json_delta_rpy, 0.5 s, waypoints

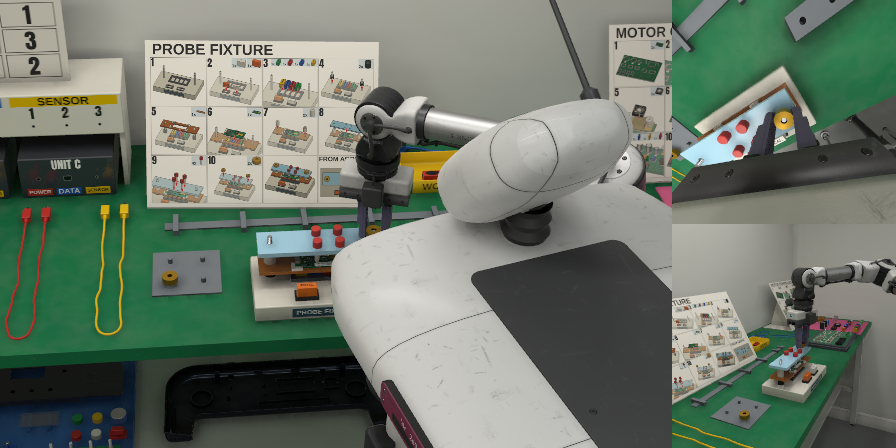R 681 -64 109, 1 -1 -100, -56 -83 0, 25. Camera -642 568 1205, 74 -32 -60, -37 -93 3

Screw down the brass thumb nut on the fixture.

{"arm": {"position": {"x": -0.1, "y": 0.1, "z": 1.2}, "rotation": {"roll": 0.0, "pitch": 0.0, "yaw": 0.8}, "grip": 0.35}}
